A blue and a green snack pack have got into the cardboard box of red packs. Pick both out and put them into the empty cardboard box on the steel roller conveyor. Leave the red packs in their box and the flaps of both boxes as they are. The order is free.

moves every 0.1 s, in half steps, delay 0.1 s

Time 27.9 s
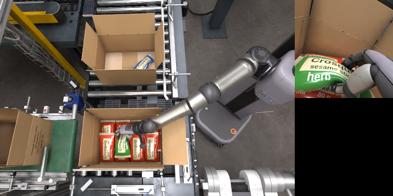C572 R458736272466587464408477532031t513513605i518557606m503557605r490552602e560684313

R502448501e500454500
R502450501e499454502
R504446502e498450499
R504460500e498462499
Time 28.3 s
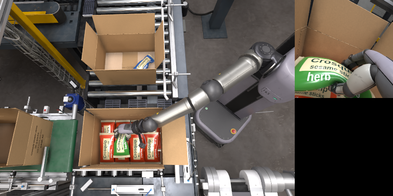C572 R458728272466587464408478532031t513513605i518557606m503557605r490552602e560677313

R504456500e498458499
R503450499e499454502
R503442499e498446499
R504438502e498444499
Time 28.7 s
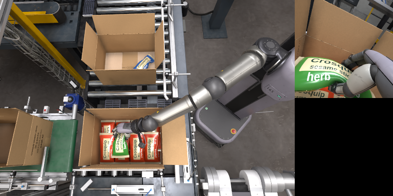C572 R458720272466587464408478532031t513513605i518557606m503557605r490552602e560669313

R504452502e498456499
R504454500e498458499
R503466499e499470502
R503466499e498470504
